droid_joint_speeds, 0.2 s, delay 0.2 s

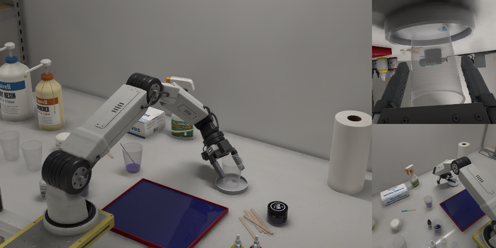R joints 4 64 66 -50 75 -50, 636 -179 54, -26 -72 -64, 94 -34 0, 68. Camera -836 -909 1035, 76 46 -45, 52 -85 1

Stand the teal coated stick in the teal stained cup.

[-0.09, -0.09, -0.05, 0.07, 0.14, -0.06, 0.01]
